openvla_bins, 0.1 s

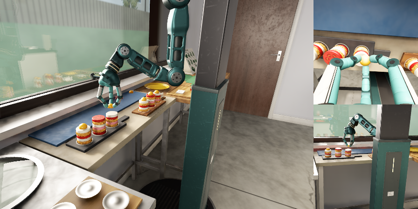R -213 -3 894, -4 93 35, 77 -19 61, 23, tips 0 -21 152, 17 10 152, -16 9 152. Base. Camera 426, 4 -94 -35

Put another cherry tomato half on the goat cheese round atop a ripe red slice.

128 133 128 128 128 128 14 128 128 128 128 128 128 128 128 128 128 128 128
